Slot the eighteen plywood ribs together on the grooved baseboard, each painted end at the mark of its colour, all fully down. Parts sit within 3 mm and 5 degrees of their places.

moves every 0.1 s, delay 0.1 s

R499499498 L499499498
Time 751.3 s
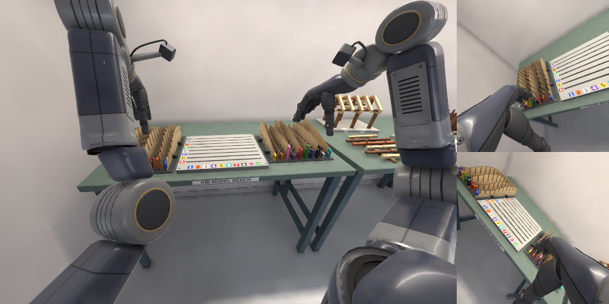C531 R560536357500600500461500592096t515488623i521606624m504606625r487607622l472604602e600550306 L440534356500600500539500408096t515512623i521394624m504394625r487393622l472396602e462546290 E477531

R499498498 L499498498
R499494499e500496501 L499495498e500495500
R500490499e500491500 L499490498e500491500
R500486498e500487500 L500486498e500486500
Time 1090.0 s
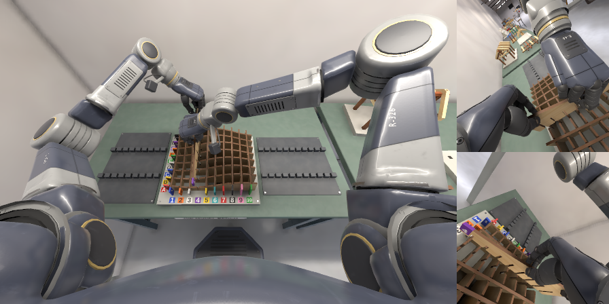C557 R467612340497596529400497500001t516540625i524555625m506555626r490543556l478542551e564529317 L467604366500600495400500500000t516462624i516447625m507456571r490460563l479461557e404568307 E500557

Lm500500497r500500497
Lm500500497r500500497l501499498
Lm500500497r500500497l500500498
hold
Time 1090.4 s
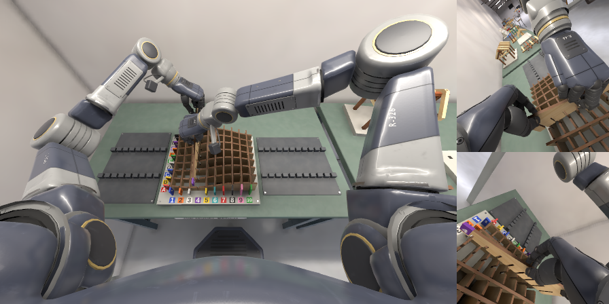C557 R467612340497596529400497500001t516540625i524555625m506555626r490543556l478542551e564529317 L467604366500600495400500500000t516462624i517447625m507456568r490460560l479460555e404568307 E500557

Lm500500497r500499497l500500498
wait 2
Lm500499498r499499499l500499499
hold
L501499498
L502499498r500499499l500499499
hold
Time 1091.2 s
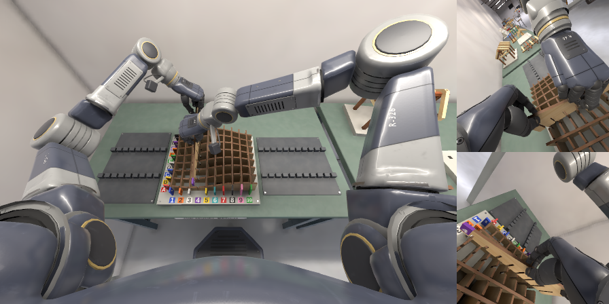C557 R467612340497596529400497500001t516540625i524555625m506555626r490543556l478542551e564529317 L467604366500600495400500500000t516462624i517447625m507455563r490458557l478459552e404568307 E500557

hold
hold
R500501499e497501501 L500501499500501499500
R500503500499501499500e496501501 L500505499499501499500
R500509500 L501512499
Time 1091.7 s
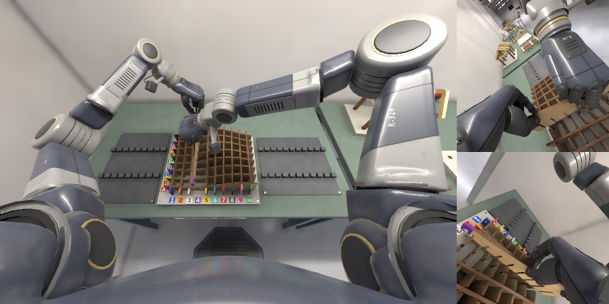C557 R467612340497596528400497500001t516540625i524555625m506555626r490543556l478542551e564529317 L467604366501600495400501500000t516462624i517447625m507455563r490458556l478458551e404569307 E500557

R500516499 L501518499
R500519499 L501520499e502507499
R501520499 L500521499
R501521500 L500522499
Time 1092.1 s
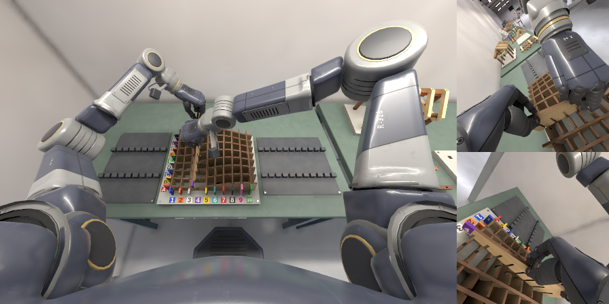C557 R467619340498596528400497500001t516540625i524555625m506555626r490543556l478542551e561531318 L467611367501600494400501501000t516462624i517447625m507455563r490458556l478458551e405572307 E500557

R501520500e494512504 L500523500
R501518500e494509503 L500521500
R501517500e495510503 L500519500
R501515499e497513503 L500517499
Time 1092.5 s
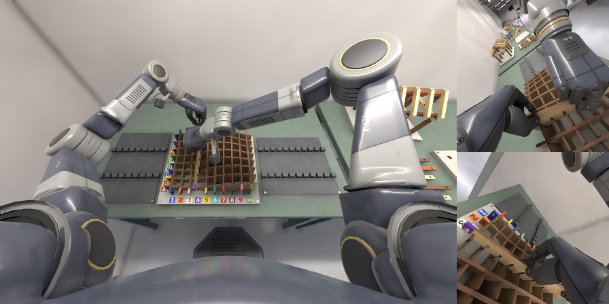C557 R467628340498596527400497500000t516540625i525555625m506555626r490543556l478542551e559535320 L467620367501600494400501501000t516462624i517447625m507455563r490458556l478458551e405576306 E500557

R502515500e500515503 L500517500
R502520501e501522504 L500520501t503482493r500499500
R502520501t503517494i497492497m499492496 L500519501
R502515500t501506498i499497499m500497499 L499514500t502481493i503519491
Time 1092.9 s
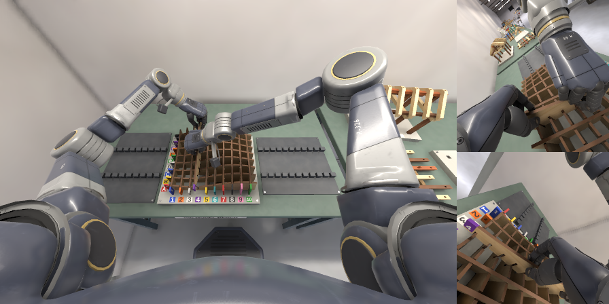C557 R466633341497596528400497500000t516539625i524555625m506555625r490543556l478542551e558541322 L467625368502600494400502501000t516463624i517448625m507455563r490457555l478458551e406579307 E500557

Rt500499500i500501500m500501500 L498513500
R501505500t500498500i501502500m500502500
Rt500497500i501503500m500503500
Rt500496500i500504500m500504500
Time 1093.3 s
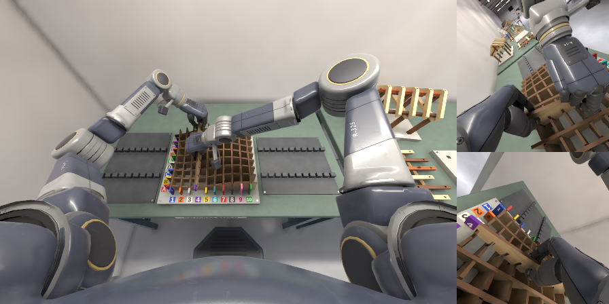C557 R467636341498596528400497500005t516537625i524557625m506557625r490543556l478542551e558544322 L468625368502600495400502501000t515464624i517449624m507455563r490457555l478458551e406579306 E500557

Rt500495499i500505500m500505500r500498503l500498504
Rt500497499i499502500m500503500r500499503l500499503
Rm500501500r500498507l501498506
Rr500500504l500500504
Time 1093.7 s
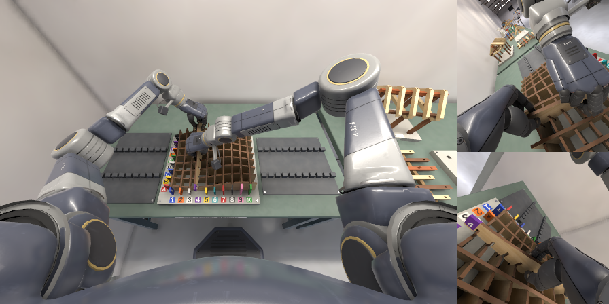C557 R467636341498596528400497500014t515533624i524561625m506561625r490542559l478540554e559544322 L467626367501600495400502501000t515464624i517450624m507455562r490457555l478458551e406579306 E500557

Rr500500504
Rr500500502l500500502
Rr500500502
hold
Rr500499501l501500501
Rr500499501
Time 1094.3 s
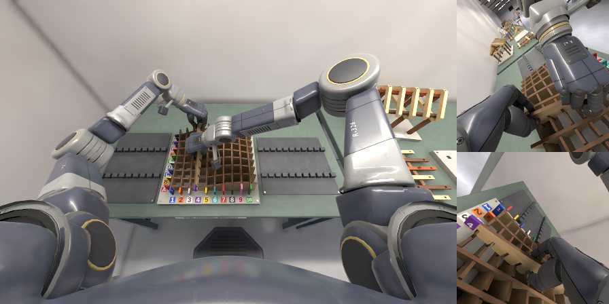C557 R467635341498596528400497500013t516533624i524560625m506561625r490540565l479540559e559544322 L467626367501600495400502501000t515464624i517450624m507455562r490457555l478458551e406579306 E500557

hold
R500501500r500500501l500499501
R499501501r500500501
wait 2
Rr500500501
hold
Rr500500502 L499509500t501489497i502508497
L499508500t500499500i500501500r500500501
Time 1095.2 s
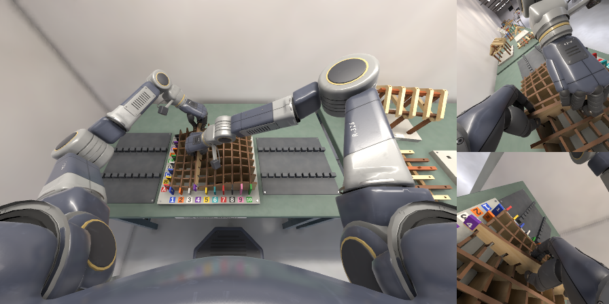C557 R466635341498596528400497500013t516533624i524560625m506561625r490540566l478539560e558544322 L467626367501600495400502501000t515465624i517450624m507455562r490457555l478458551e406579306 E500557

L499507500t500501500i500498500r500500501
Rr499500501 L499506500t500502500i499497500r500500501
L499504500t500503499i499496499r500500501
L499503500m500500501
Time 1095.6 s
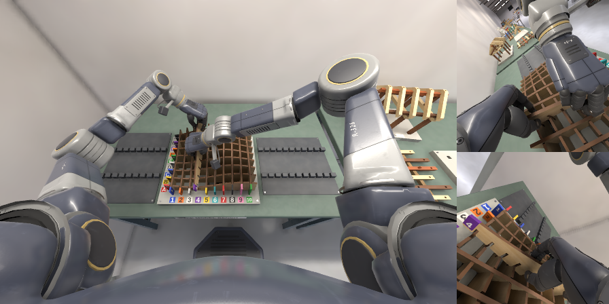C557 R466635341498596528400497500013t516533624i524560625m506561625r490540566l478539560e558544322 L467626367501600495400501501001t515467625i517447625m507455562r490457555l478458551e406579306 E500557

L499502500i500498500
Lt500499500
hold
Rr501500501
Rr501500500 Lr499500500
hold
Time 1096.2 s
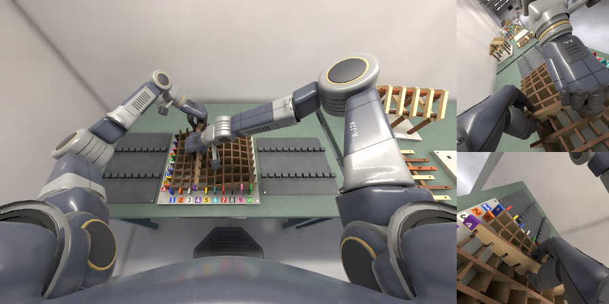C557 R466635341498596528400497500013t516533624i524560625m506561625r490540566l478539560e558544321 L467626367501600494400501501003t515468624i517445624m507455562r490456555l478458551e406579306 E500557

hold
R501487499t499499500i500502500m500501500 L499490500t500501500i499496500m499501506r500503503l500501501
R501474499499500500500 L499479500i499494501r500504506l501502505
R502476498498500498500 L499478497501500500500m500501508r500502505l500502504
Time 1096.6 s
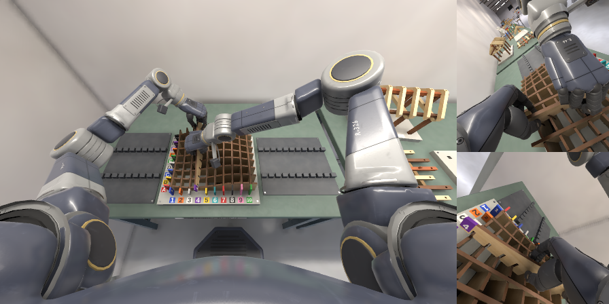C558 R467630341498596527400498500015t515532624i523562625m506562625r490540566l478539560e560540320 L467622367501600494400501501005t515468624i516441625m506456566r490459558l478459552e406578305 E500557

R503487495496500497500e501497499 L499486494502499501500i499497501m500500503r500501504l500500505
Re500501500 L499493496m500500502r500499504l501501504
R500498497 L500497498i500499500m500500502r500499504l501501504
Lr500499503
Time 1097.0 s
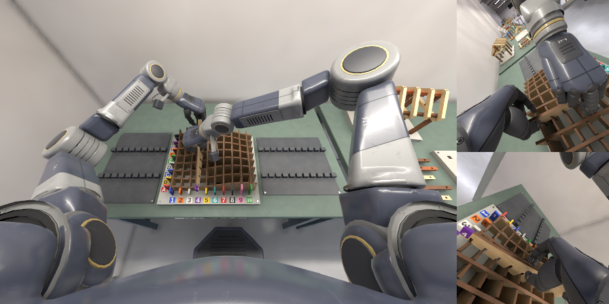C557 R467626340500597524400500500016t515532624i524562625m506562625r490540566l478539560e561539320 L466618366500600496400500500007t515469624i515438626m506456570r490460563l478461557e404577305 E500557

Rt500504500i500496500m500496500 Lt500496500i500505500m500500504r500500503
Ri500495500m500495500 Li500505500l500500501
Rt500504500i500495500m500495500 Lt500495500i500505500r500501501
Rt500504500i500495500m500501500 L501499498501500500500t500501500i501506500
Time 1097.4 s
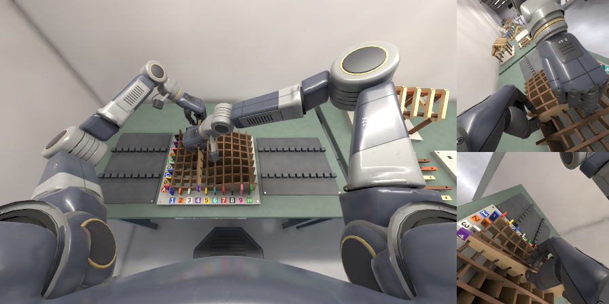C557 R467627340500597524400500501009t515535624i524559625m506559626r490540566l478539560e561539320 L466618366500600496400500500003t515467625i516442626m506457574r490459566l478461559e404576305 E500557

Ri500495500 Li501505500
Rt500504500i500495500 L501500499i501506500
Rt500501500i500499500m500499500 Lt501493499i501505498
Rt501507497i499496498m500495498r500500499l500501499 Lt501486496i501510495m500500497r500500497l501499498
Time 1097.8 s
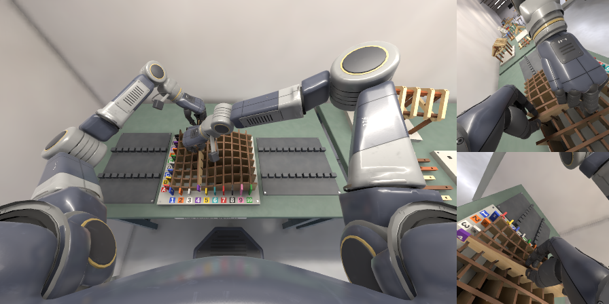C557 R467626340500597524400500500005t515537625i524555626m506560626r490540566l478539560e560539320 L466618366500600496400500500001t515468624i517447626m506456574r490460566l478461560e404577304 E500557

Rt502514495i498493497m500492497r500500497l501500497 Lt502480493i503516492
Rt502519493i498490496m499491496 Lt502480493i504517492m500500497r500500497l501499497
Ri498490496r500500497l501501497 Li503517492m500500497r500500497l501500497
Rt502517493i497489496r500500497l501501497 Lm500500497r500500497
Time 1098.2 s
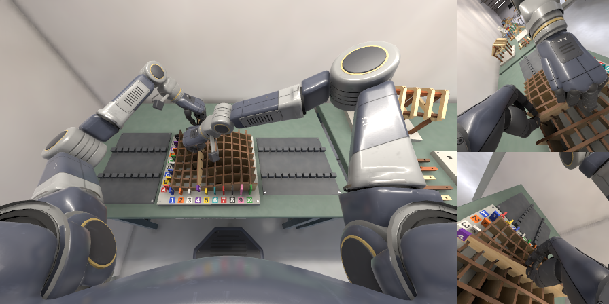C557 R467626340500597524400500501001t515540624i524554626m506556624r490540564l479539557e561539320 L466618366500600496400500500000t515464624i517448625m506456571r490460563l479460557e404577304 E500557

Rm500492497 Lm500500497r500500497l500500498
Rr500500497l500500498 Lm500500497r500500497l500500498
Ri498489495r500500497l500500498
Rt502515495i499490496m500493497l500500498 Lm500500497r500499497l500499498
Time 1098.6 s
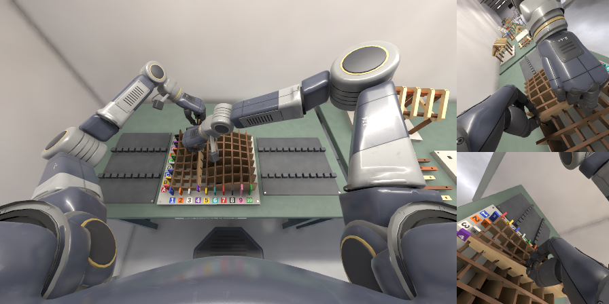C557 R467626339500597524400500500000t515541623i523554626m506556625r491540560l479540554e561538320 L466618366500600497400500500000t516464624i519448625m506456567r490460559l479460554e404577304 E500557

Rt501506498i500495498m500497499r499501498l500501498
Rt500501500i500498500m500501500l500501499
Rr499501501l500500501 Lm500499498r500499499l500499498
Rr500501502l500500502
Rl500499503
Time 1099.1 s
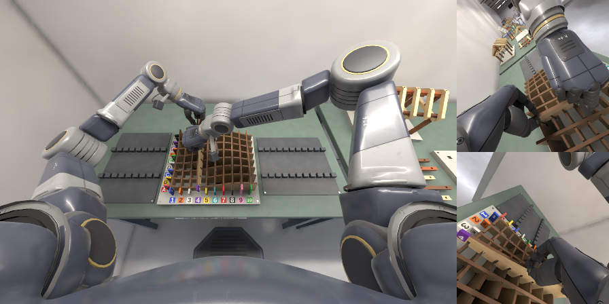C557 R467626340500597524400500500000t515545622i524553626m506555624r490541559l479540553e561538320 L466618366500600497400500500000t516464624i519448625m506456564r490459557l478459552e404577305 E500557

Rm500499500r500500502 Lr499499499
R502500500t500502500 L501497498
R502499500499500500500t500501500 L501496499499500501500e501493504
R502499501496499505500 L502499501496500505500
R502500503494499510500m500498500 L503503503494500509500
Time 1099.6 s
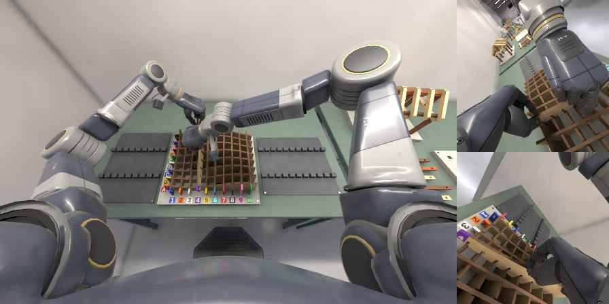C557 R467625339500597523400500500000t516544623i524553626m506555624r490541561l478540555e561538320 L466618366500600496400500500000t516464624i519448625m506455563r490458556l478458551e404575305 E500557

R503506503496500508500t500503499i499496498e517526500 L503508503496500508500
R503512502t500502500 L502514502
R501518501 L500518501t502480492i501515493r500499500
R501523501t500501500i499496499 L499521501t502479492i500513494
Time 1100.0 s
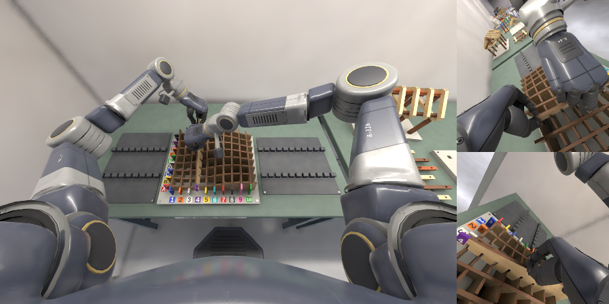C557 R466626341489598518401489500000t515545622i524553625m507555625r490541561l478540555e567547321 L466620368491599490400491500000t516466625i519451624m506455563r490458556l478458551e408573310 E500557

R503529502 L498522502
R503533503 L498522503
R503534503t501496501i499499499m500499499r500500501l501500501 L497517503
R503533504t502490503i500505500m500501500r500499503l501500502
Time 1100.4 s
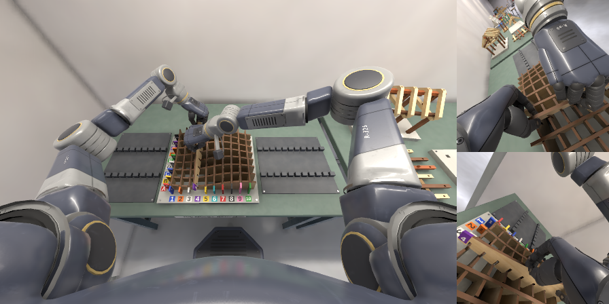C557 R465627342487597520401487500000t514547621i524553626m507557625r490541561l478540555e566549323 L466625369491599491400490500000t515466624i517451624m506455563r490457556l478458551e408576312 E500557

R497503505499500500500t502491504i500502500m500498501r500499505l500500503 L497502505
Rt502490505i500502500r500499503l500500502
Rt502491504r500500502l500500502
Rm499497500
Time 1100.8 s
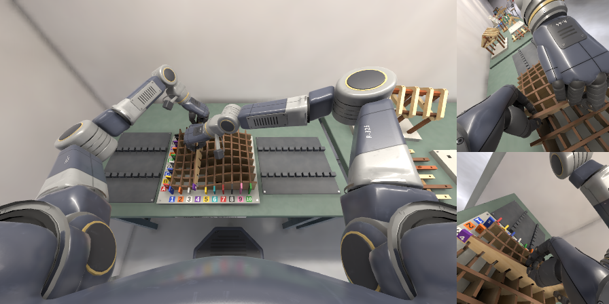C557 R465626341487597520401487500003t515539624i524556626m507558626r490540565l478540558e568549321 L467625368491599490400491500000t517465624i517450624m506455563r490457556l478458551e410575310 E500557

R500498497i500499500
Ri500499500m499498499e498495500
Rt500502499
Rt499503499m500498498
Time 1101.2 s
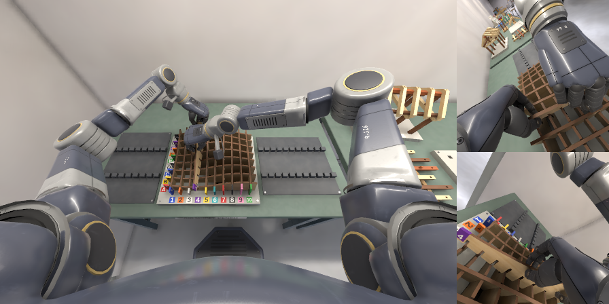C557 R465626341487597519401487500006t516535625i524556626m506556626r490540566l478539559e567548320 L467625368491599490400491500000t517465624i517449624m506455563r490457556l478458551e409575309 E500557

hold
Rt499503499
Rt500504499 L501499499500500500500
Rt500504499m501498499 Lt500479492
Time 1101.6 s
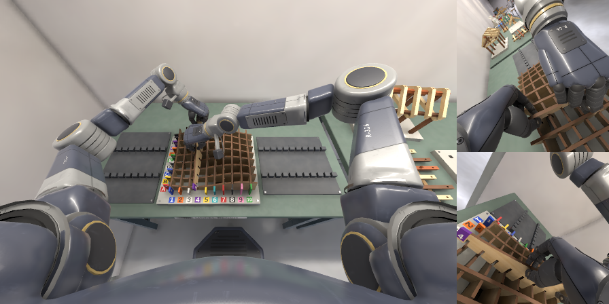C557 R465626341487597519401487500005t515536625i524556626m506556625r490540566l478540559e567547320 L467624367491599490400491500000t517465624i517449624m506455563r490457556l478458551e409575309 E500557

L500500499
Rt500504499i500499500
L501499499
hold
Rt500504498i500498499m499498499
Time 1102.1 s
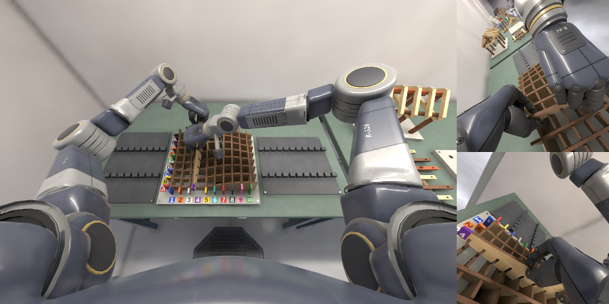C557 R465626341487597519401487500004t515537625i524556626m507556625r490540566l478540559e567547320 L467624367491599490400491500000t516465624i517449624m506455563r490457556l478458551e409575309 E500557

Rt500505498
Rt499501498i500502499m499501499 Lt500483494i502512495
Rt499501499m500502499 Lt500494498i501505498
Rt499500499i500503499 Lt500501500i500499500
Ri500502500m500501500 Lt500502500i500498500
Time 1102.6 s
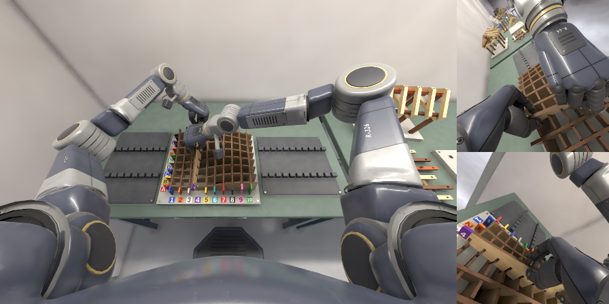C557 R465626341487597519401487500006t515537623i524558625m506557625r490540566l478540559e567547320 L467624367491599490400491500000t516465624i517448625m506455563r490457556l478458551e409575309 E500557

Rt500499500m500501500
Rt501498501i500502501m500501501
Rt501502500i499499500m500499500r500500499
Rt501499501m500500501r500500501
Rt501500500i500499500r500500501 Lt500503500i499497500
Rt500498500i500501500m500501500r500500501 Lt500504500i499496500
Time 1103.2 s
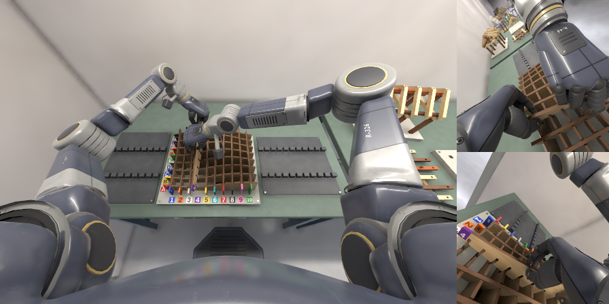C557 R465626341487597519401487500007t515536624i523559625m506558625r490540566l478540559e567547320 L467624367491599490400491500001t516467624i517447624m506455563r490457556l478458551e409575309 E500557

Rt500497500i500502500m500502499 Lt500503500i499496500m500500501
Rt499496501i500503501m500504500 Lt499500500i499495501m500501505r500500503l500501501
Ri500503500 Lt499498500i499495501m500501504r500501504l501502505
Rt500497500 Lm500503505l500502504
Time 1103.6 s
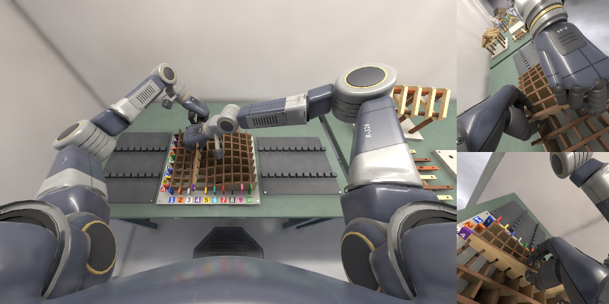C557 R465626341487597519401487500013t515533624i523561626m506561625r490540567l478540559e567547320 L467624367491599490400491500007t516470624i516441625m506456566r490457557l478459551e409575309 E500557

Rt500499500 Lm500502504r500501504
R501500498501500498500 L498501499500500498500m500501503r500501504l500500502
R501500498501501496500 L496501500501500497500r500501505
R500500498501501495500 L496499499502501496500m500499501r500501505l501500502
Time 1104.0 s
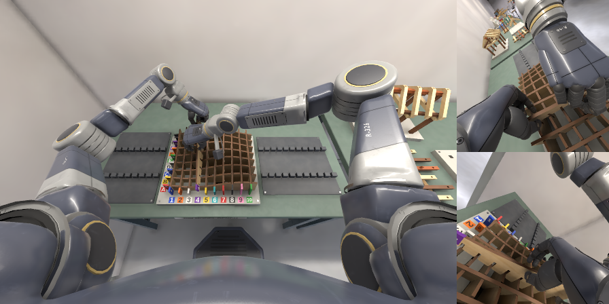C557 R465626341489597520401489500016t515531625i523563625m506562625r490540567l478540559e566546320 L467624367493599490400493500005t515469624i515439625m507458570r490459562l478461556e409575308 E500557

R499500498500501495500 L498497498502501495500r500501505l501500502
R499500498500501495500 L498496498501501495500m500499501r500501503
R500500498501501495500 L499496498501501495500m500499501
R501500498501500496500 L499496498501500495500r500501501
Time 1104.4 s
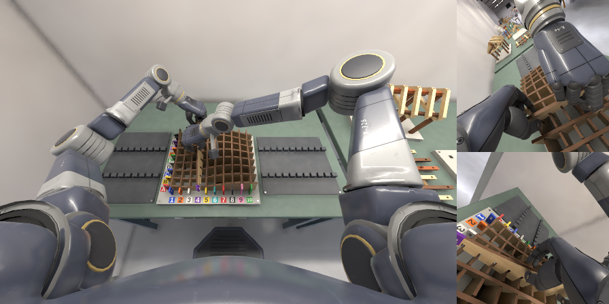C557 R465626340497598520400496502016t515531625i523563625m506562625r490540567l478540559e562542320 L466623367499600492400500502006t515469624i515438625m507457571r490460568l479461558e407577306 E500557

R500500498501500496500 L498496498501500496500
R500500498501501495500 L498496498501501496500r500500499
R500500498501501495500 L499495498501501495500
R500501498501501495500 L499495498501501495500m500500501r500499497
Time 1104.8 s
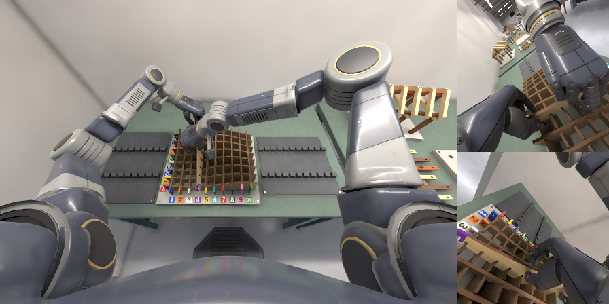C557 R466627340504598522400503503016t515531625i523563625m506562625r490540567l478540559e558539320 L465622367506600494400506503006t515469624i515438625m507457572r490460568l479461558e406579305 E500557

R500500498501501495500 L499496498501501495500i500499500m500500502r500500498l500500501
R500500498500501496500e490494499 L499496498501501495500r500500499
R501501498500501496500e490495499 L499496498501501496500
R501501498501500495500e491499500 L499496498501501496500l500500501
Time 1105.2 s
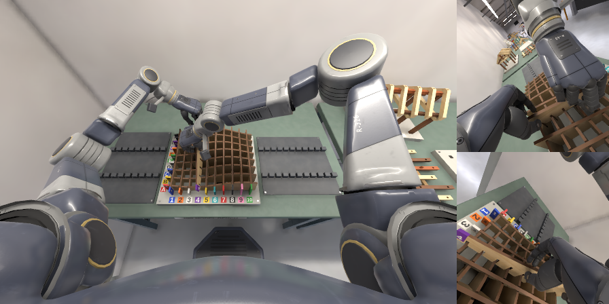C557 R466627340511597522401510504016t515531625i523563625m506562625r490540567l478540559e553536320 L465620367514599495401514504007t515469624i515438625m507457574r490460566l478461559e405581303 E500557

R500500498501501495500 L499497498501500496500
R500500498501501496500 L500498498
R500500498501501496500 L501498498500500499500
R501500498500500497500
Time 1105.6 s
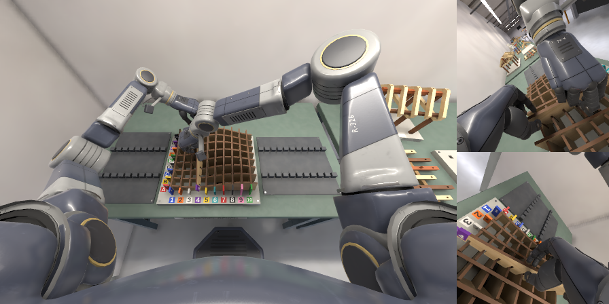C557 R466628340518596523402517505016t515531625i523563625m506562625r490540567l478540559e549534319 L464619367518598496402518505007t515469624i515437625m507457574r490460566l478461559e404582302 E500557

hold
hold
Rt500504500i500498500m500496500 Lt500497500i500503500
Rt500506500i500496500m500495500 Lt500495500i501505500
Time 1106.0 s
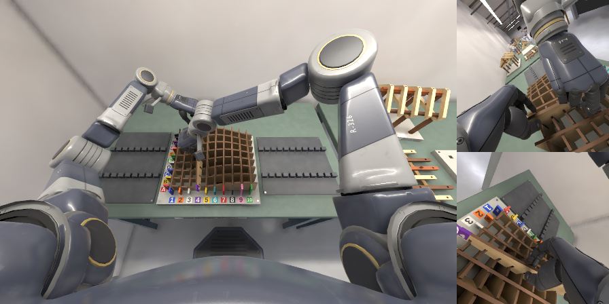C557 R466628340520595523402519505016t515531625i523563625m506562625r490540567l478540559e548534319 L464619366518598496402519505007t515469624i515438625m507457574r490460566l478461559e404582302 E500557

Rt500506500m500495500 Lt500495500
Rt500506500i500496501m500495500 Lt500495500i501505500
Rt500505500i500496501m500495500 Lt499500500i500505500
Rt500501500i500495500m500499500 Lt500501500i500505500
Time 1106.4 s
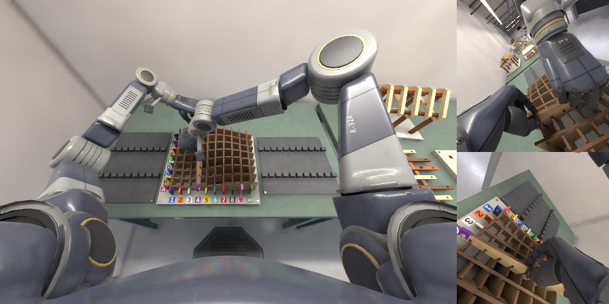C557 R466628340520595523402519505005t515537625i523558626m506557626r490540567l478540559e548534319 L464619366518598496402519505000t515464625i516443626m507457574r490460566l478461559e404582302 E500557

Rt500500499i500493499 Li500505500
Rt501510497i500496498m500495497r500500499 Lt501492498i501506498
Rt502518494i499494497m499491496r500500497l501500498 Lt501484495i502513494m500500497r500500497l501500498
Rt503525491i498492496m499489495 Lt502477492i504518491
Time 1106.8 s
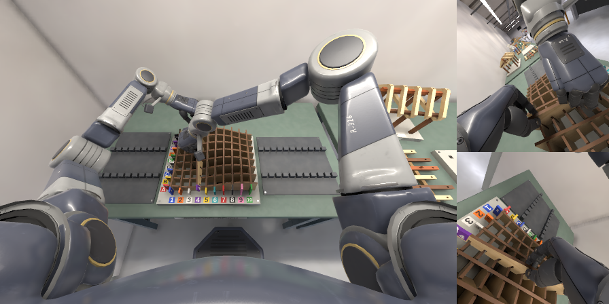C557 R466628340520595523402519505002t515538625i524554626m507556625r490540566l478540559e548534319 L464619366518598496402519505000t515465625i516447626m507457574r490460566l478461559e404582302 E500557

Ri497491496r500500497l501500497 Lt502479492m500500497r500500497l501500497
R501499499t502522491i497490496r500500497 L501499499m500500497r500500497
Rm499488494r500500497l500500498 Lm500500497l501500498
Rr500500497l500500498 Li504518491m500500497r500500497l500500498
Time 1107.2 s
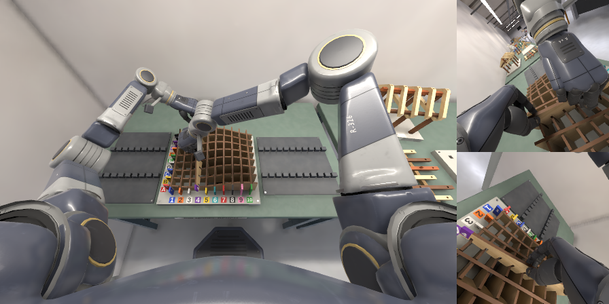C557 R466628340520595523402519505001t515540625i523555625m506556626r490540562l479540556e548534319 L464619367518598496402519505000t515462624i516447625m507457570r490460562l479461556e404582302 E500557

hold
Rr500501497l500501498 Lm500500497r500499497l500500498
hold
Rr500501497l500501498 Lm500500497r500499498l500499498
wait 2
Rr500501499l500501499 Lm500499498r500499499l500499498
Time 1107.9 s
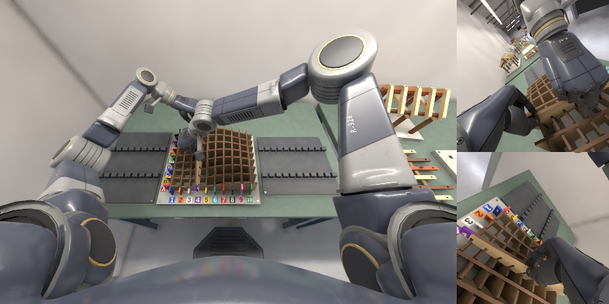C557 R466628340520595523402519505001t515540625i523555625m506556626r490541557l478541552e548534319 L464619367518598496402519505000t515462624i516447625m507456564r490459558l478459552e404582302 E500557

hold
R502499498
Rr499501499l500500499 Li504518492r499499499
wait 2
R500496498 L501495498
R499493498 L500492498
